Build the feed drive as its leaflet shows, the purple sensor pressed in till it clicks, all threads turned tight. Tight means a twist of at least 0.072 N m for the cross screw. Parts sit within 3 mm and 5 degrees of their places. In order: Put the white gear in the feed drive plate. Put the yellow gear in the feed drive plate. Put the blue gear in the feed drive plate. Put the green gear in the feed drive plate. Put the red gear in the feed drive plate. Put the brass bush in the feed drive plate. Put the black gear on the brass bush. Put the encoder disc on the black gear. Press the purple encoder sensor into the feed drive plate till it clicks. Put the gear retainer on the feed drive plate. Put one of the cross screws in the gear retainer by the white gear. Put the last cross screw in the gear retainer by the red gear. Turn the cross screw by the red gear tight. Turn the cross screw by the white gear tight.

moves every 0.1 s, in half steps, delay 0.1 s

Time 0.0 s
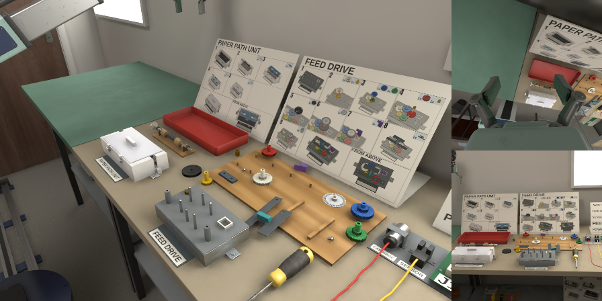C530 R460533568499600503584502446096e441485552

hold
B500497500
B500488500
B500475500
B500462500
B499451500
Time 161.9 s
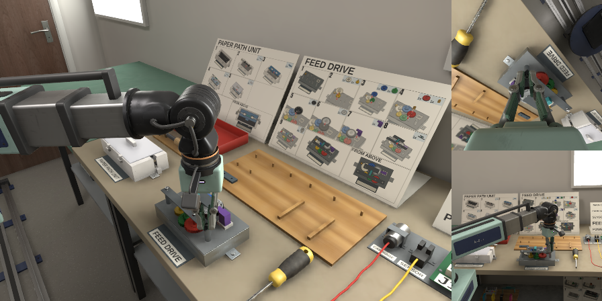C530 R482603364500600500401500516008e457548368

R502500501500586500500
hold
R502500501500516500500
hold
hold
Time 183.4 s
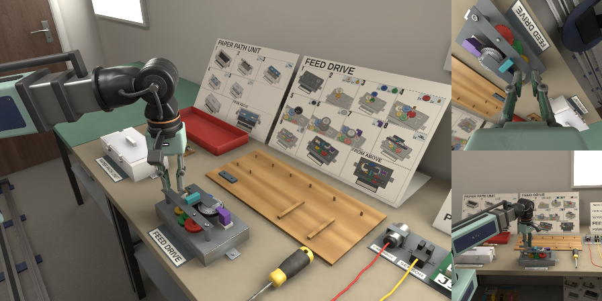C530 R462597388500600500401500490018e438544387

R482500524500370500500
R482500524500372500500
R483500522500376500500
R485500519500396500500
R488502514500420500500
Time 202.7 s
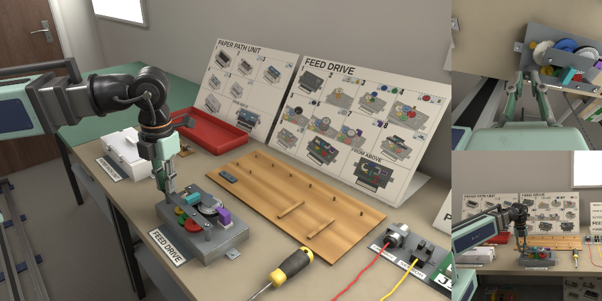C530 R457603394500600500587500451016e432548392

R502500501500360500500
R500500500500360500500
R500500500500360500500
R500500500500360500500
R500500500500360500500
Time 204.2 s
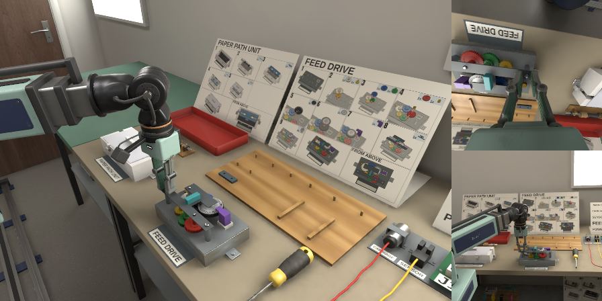C530 R457603394500600500417500556016e432548392

R500500500500362500500
R500500500500362500500
R500500500500360500500
R500500500500360500500
R500500500500360500500
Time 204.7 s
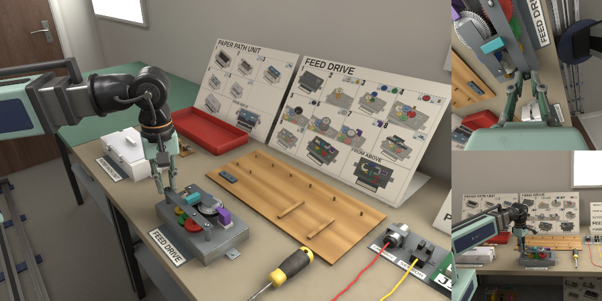C530 R457603394500600500409500459016e432548393

R500500500501360498500
R500500500501368498484
R500500500500406500500
R500500500500458500500
R500502500500528500500
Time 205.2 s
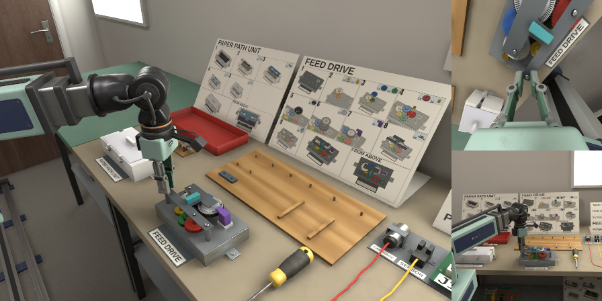C530 R457603394500600500474500403008e432548392

R500500500500586500500
R500500500500622500500
R502500501500636500500
R502500501500638500500
R502500501500638500500
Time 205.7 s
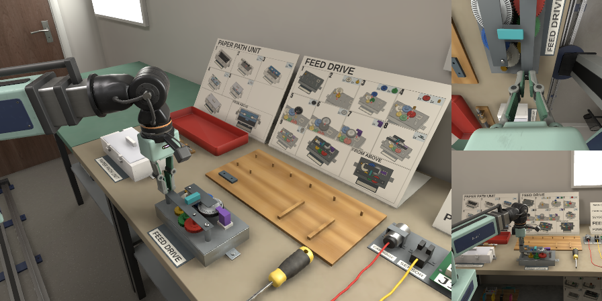C530 R457603394500600500420500440008e432548392

R502500501500638500500
R502500501500640500500
R502500501500640500500
R502500501500640500500
R502500501500640500500
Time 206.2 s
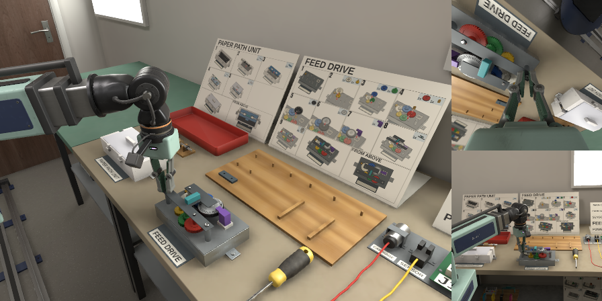C530 R457603394500600500407500536008e432548392

R503500502500640500500
R503500502500640500500
R503500502500638500500
R503500502501638498500
R503500499501638498500
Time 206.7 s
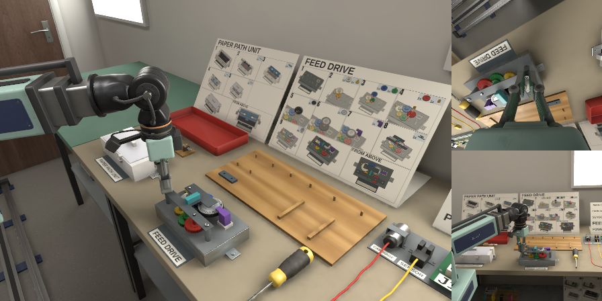C530 R457603394499600500482500598008e432548393

R503500499500640500500
R503500499500640500500
R503500499500640500500
R503500499498640499500
R503500499498640499500
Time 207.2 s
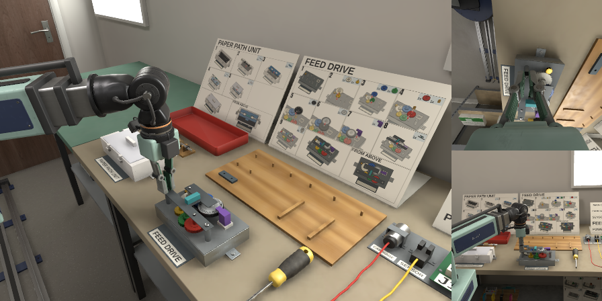C530 R457603394500600500574500567008e432548392

R503500499500640500500
R503500499500640500500
R503500499500640500500
R503500499500640500500
R501500498500640500500
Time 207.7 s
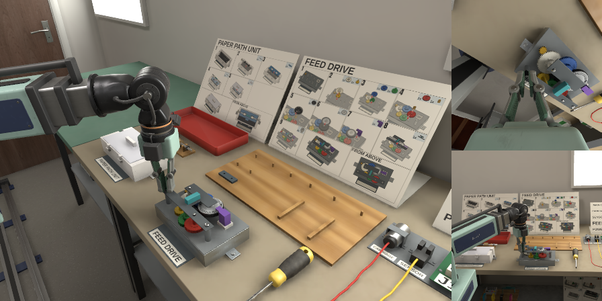C530 R457603394500600500596500472008e432548393

R501500498500640500500
R501500498498632499500
R500500500498594499500
R500500500500550500500
R500500500500518500500
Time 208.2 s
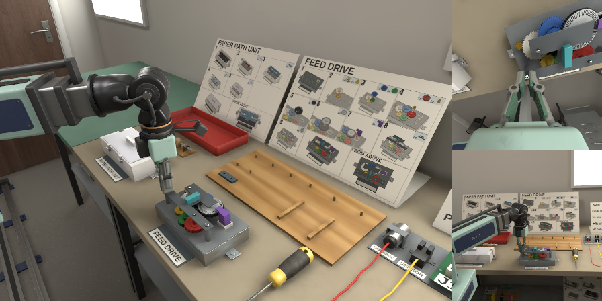C530 R457603394500600500540500408008e432548393

hold
hold
hold
R500500500500454500510
R500500500500410500508
R500500500500374500500
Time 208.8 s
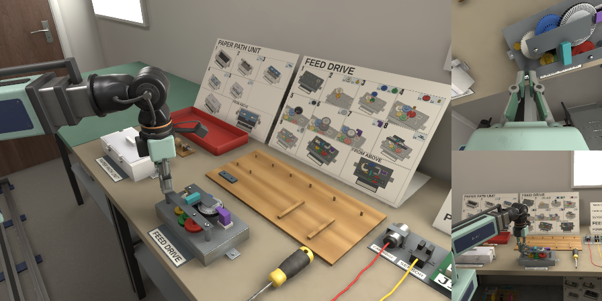C530 R457603394500600500540500408008e432548393

R500500500500364500500
R500500500500362500500
R501500498500360500500
R501500498500360500500
R500500500500360500500
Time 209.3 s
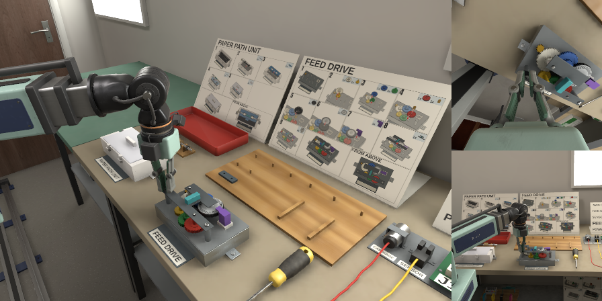C530 R457603394500600500598500480013e432548393

R500500500500360500500
R500500500500360500500
R500500500500360500500
R500500500500360500500
R500500500500362500500
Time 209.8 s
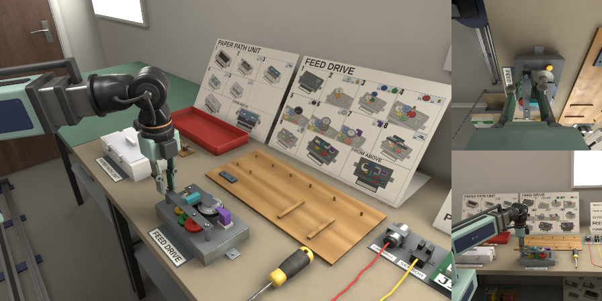C530 R457603394500600500568500573016e432548392

R500500500500362500500
R500500500500360500500
R500500500500360500500
R500500500500360500500
R500500500500360500500
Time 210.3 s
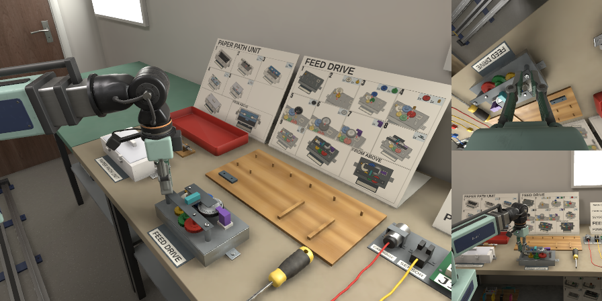C530 R457603394500600500474500597016e432548392

R500500500500360500500
R500500500500360500500
R500500500500362500500
R500500500500362500500
R500500500500360500500
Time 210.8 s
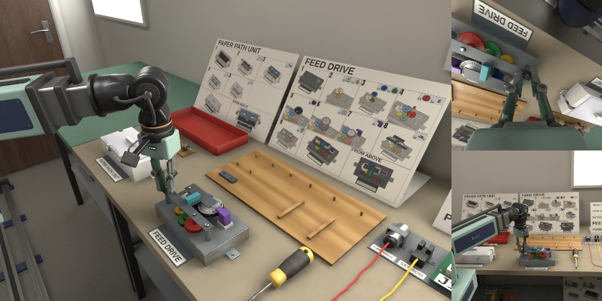C530 R457603394500600500404500529016e432548392

R500502500500360500500
R500502500501360498500
R500500500501360498500
R499500502500360500500
R502502501500368500500
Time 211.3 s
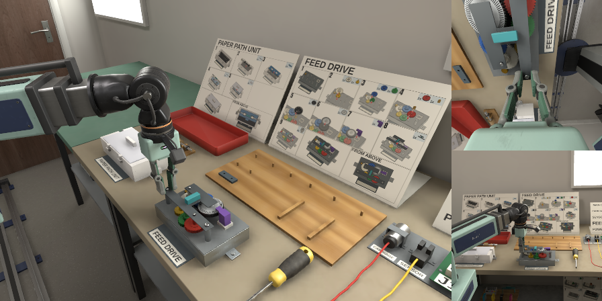C530 R457603394500600500425500434016e432548392

R500506500500406500500
R502510501500450500500
hold
R502510501500496500492
R502510501500500500492
